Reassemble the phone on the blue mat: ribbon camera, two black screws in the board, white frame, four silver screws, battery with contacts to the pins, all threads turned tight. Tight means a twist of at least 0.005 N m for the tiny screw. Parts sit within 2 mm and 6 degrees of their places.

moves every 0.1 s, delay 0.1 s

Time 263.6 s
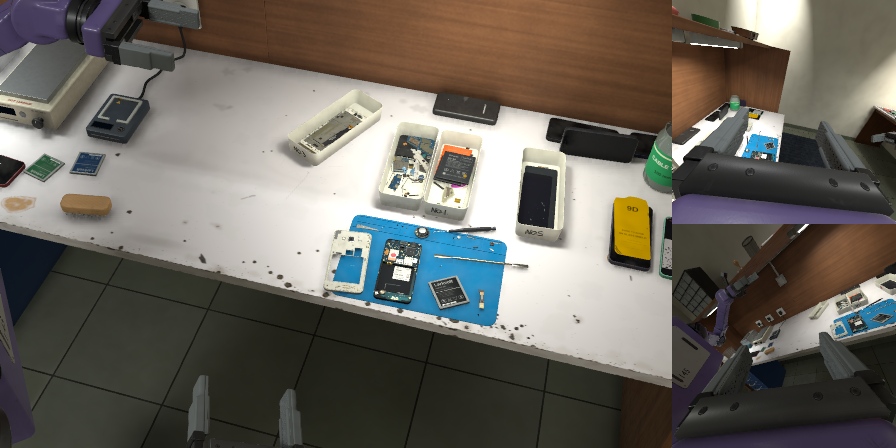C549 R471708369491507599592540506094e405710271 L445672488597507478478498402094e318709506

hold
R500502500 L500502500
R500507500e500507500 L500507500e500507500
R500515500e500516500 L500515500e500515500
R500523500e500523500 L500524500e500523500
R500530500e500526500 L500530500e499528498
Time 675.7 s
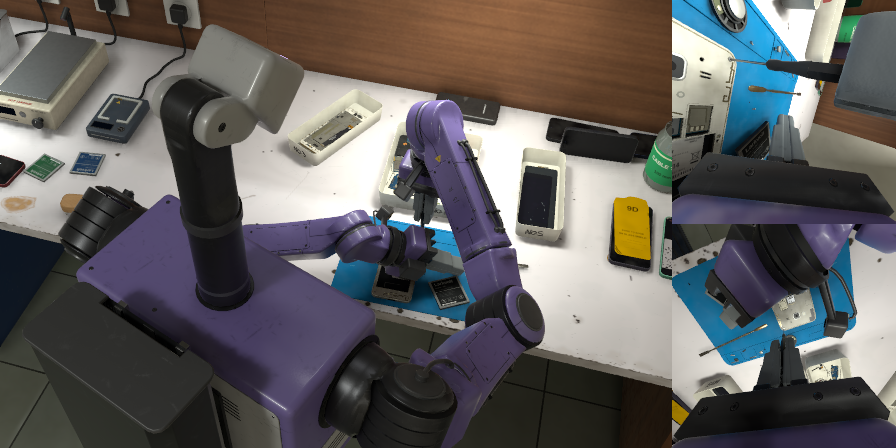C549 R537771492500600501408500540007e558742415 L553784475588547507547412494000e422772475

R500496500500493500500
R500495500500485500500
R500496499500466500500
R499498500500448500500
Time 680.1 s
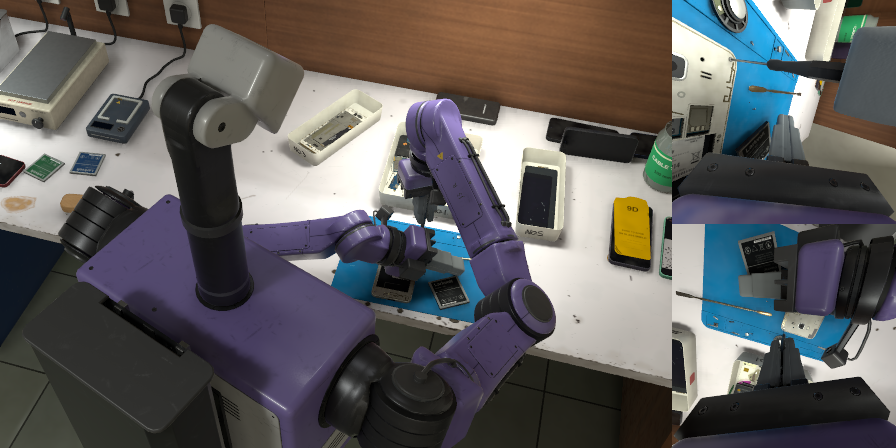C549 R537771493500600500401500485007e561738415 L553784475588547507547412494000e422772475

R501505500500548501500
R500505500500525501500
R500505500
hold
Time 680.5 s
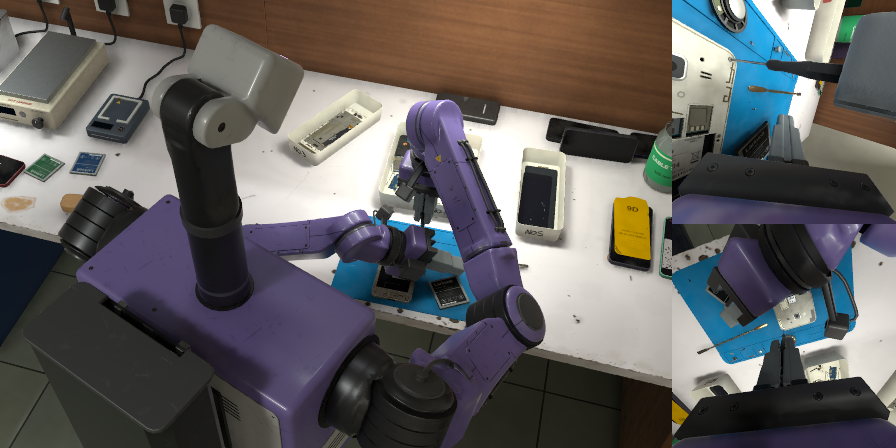C549 R537771492500600501407500537007e558742415 L553784475588547507547412494000e422772475

hold
R500502500
R500499500
R500496500
R500494500500496500500
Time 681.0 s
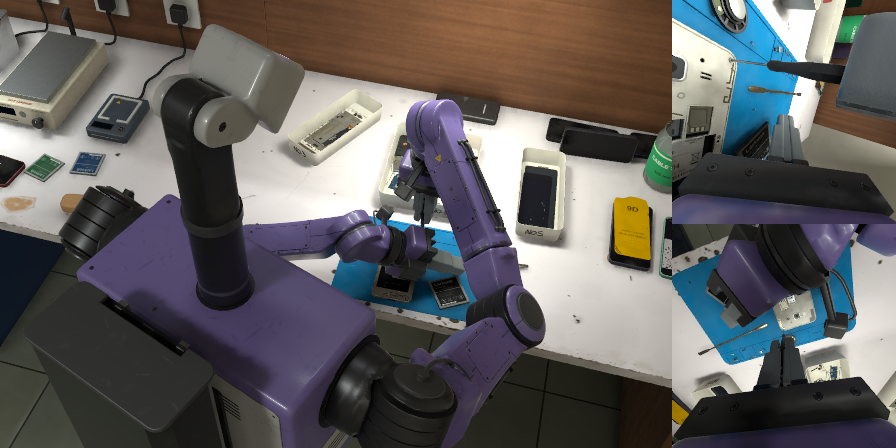C549 R537771493500600500407500538007e558742415 L553785475588547507547412495000e422772475

R501494501500478500500 L501500500
R501496501500457500500 L501500501
R502498502500442500500 L502500501
R502498501500437500500 L503500502
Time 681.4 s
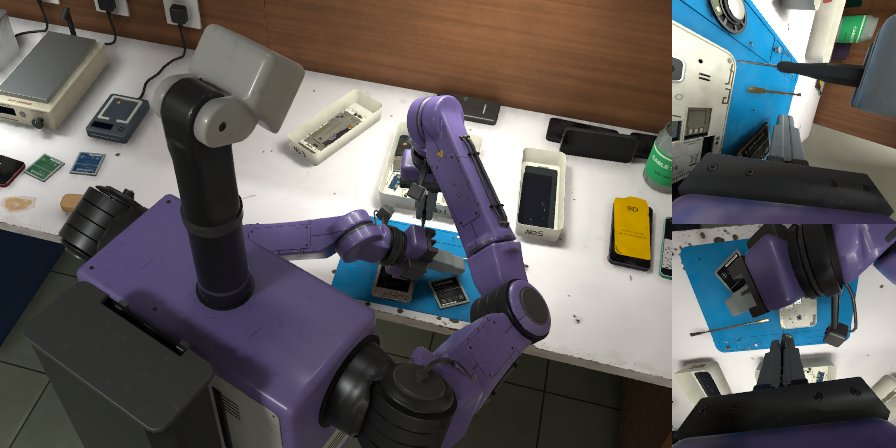C549 R537769493500600500400500507007e559739416 L554784475588547507547412495000e422772475

R502498501500436500500
R502498501500436500500 L502500501
R503498501501436502500 L502500501
R506498500503436504500 L503500502
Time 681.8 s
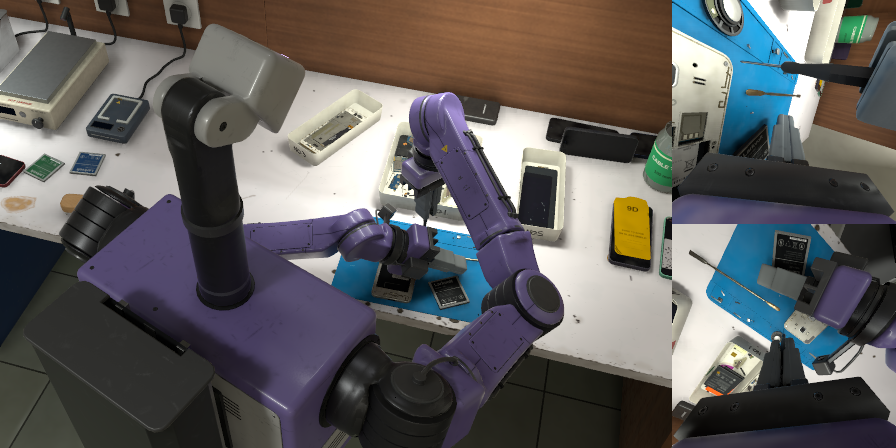C549 R538768493500600500424500435007e563733416 L554785476588547507547412495000e423772475

R509499498507436507500 L504500502
R511499498510436509500 L504500502
R513500498513437510500e517504481 L504500502
R514501499515437509500e515506480 L504500503
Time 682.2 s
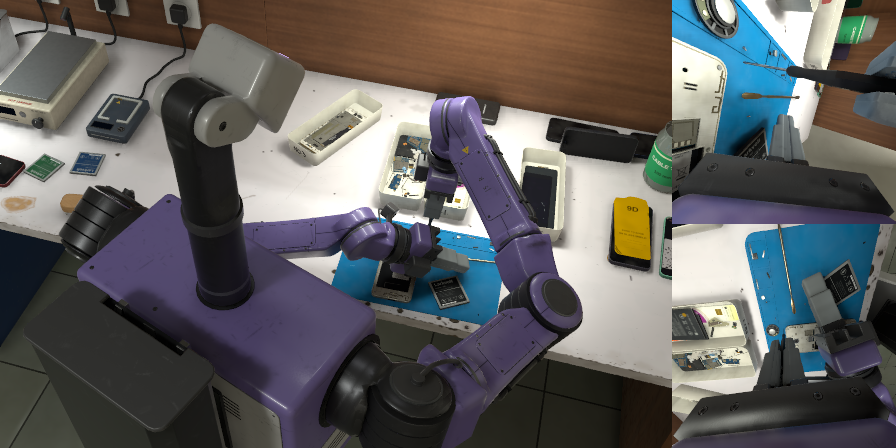C549 R541768493490599505491504400007e568731412 L556785476588547507547412494000e424772476

R515502499518437508500e514507481 L505500503
R515502499520437507500 L505500503
R515503498523438506500 L505500503
R515503498525440505500 L505500504
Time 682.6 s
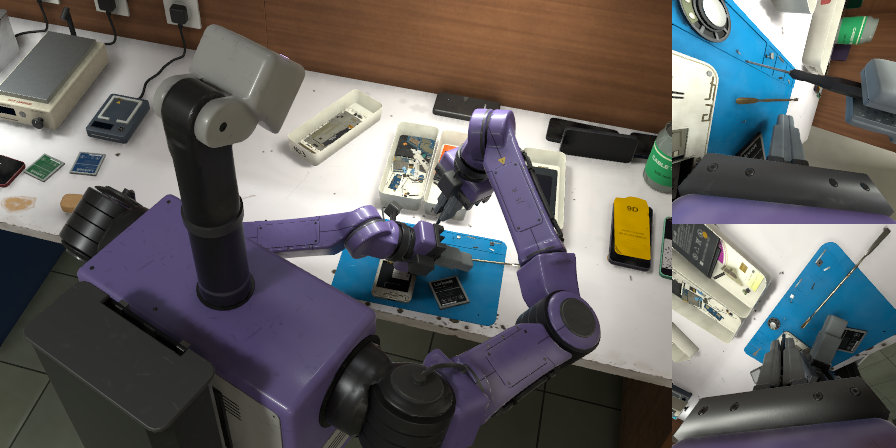C549 R546769493473596512560526425007e573732405 L557785477588547507547412495000e426771476

R514504499529441504500 L505499503
R513505499531442503500 L504499502
R512506499534443502500e505510486 L503500501
R511508498536444501500
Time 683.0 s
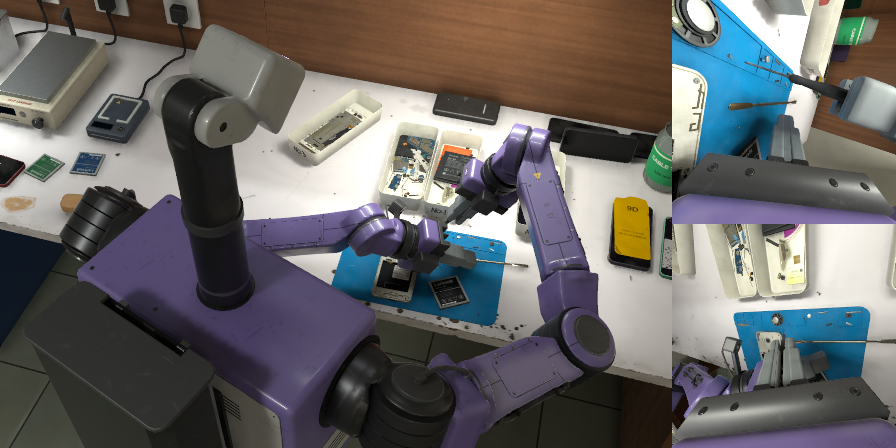C549 R551770492457588519590544494007e577733399 L559784478588547507547412495000e427771476

R510508497538446500500 L501500501
R509509497540447498500 L501500501
R508508498543449497500
R508509498542454497500 L501500501
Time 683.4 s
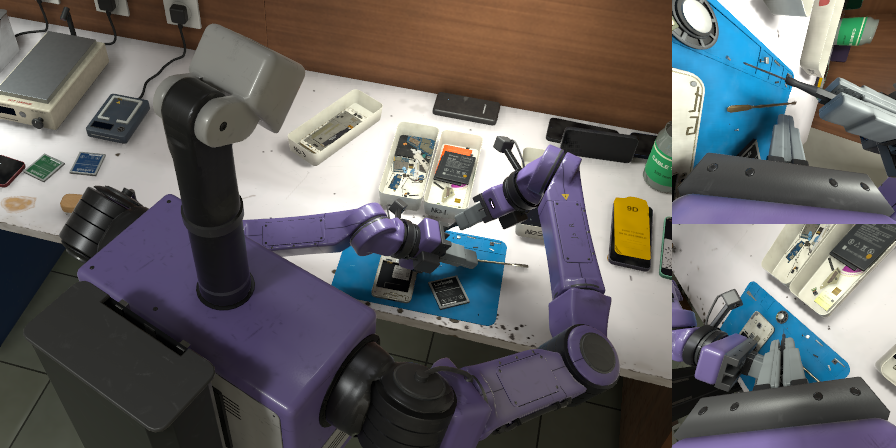C549 R554773491443578525568528567007e578737395 L560785479588547507547412495000e428770476

R506507499530468498500
R503505500515484499500
hold
hold
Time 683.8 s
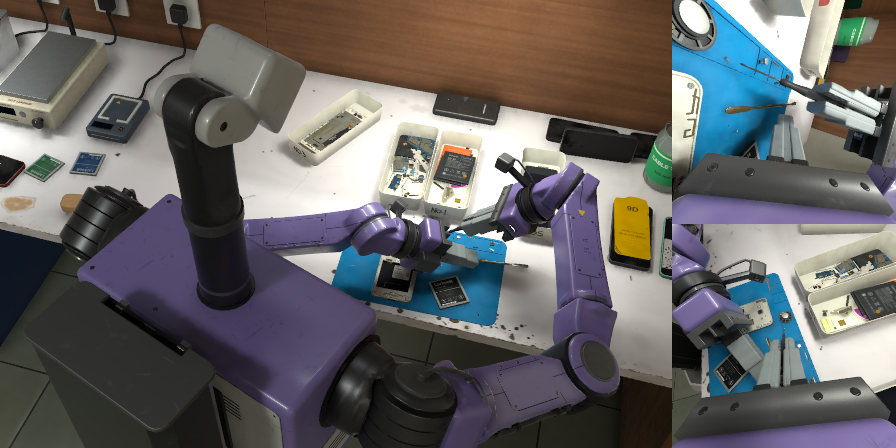C549 R556775491435571528540501592007e578739393 L560785479588547507547412495000e428770476

hold
L501500500
hold
hold
R500500500501500500500
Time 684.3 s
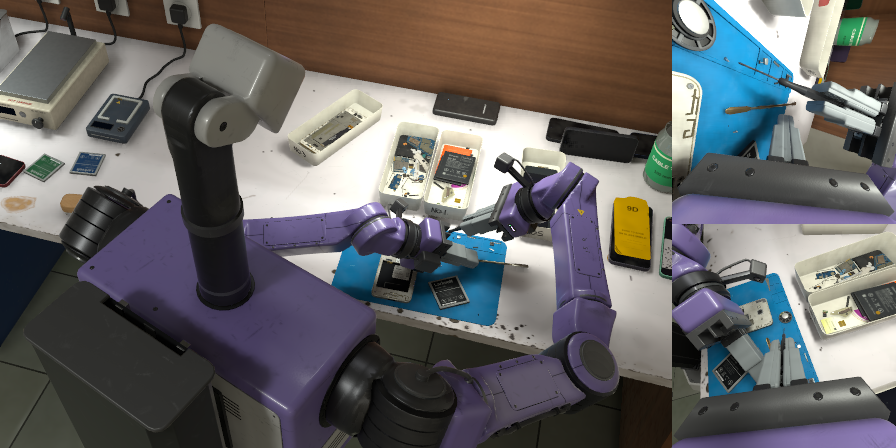C549 R556775491435571528540501592007e578739393 L560785479588547507547412495000e428770476

hold
hold
R498501501
R496503501
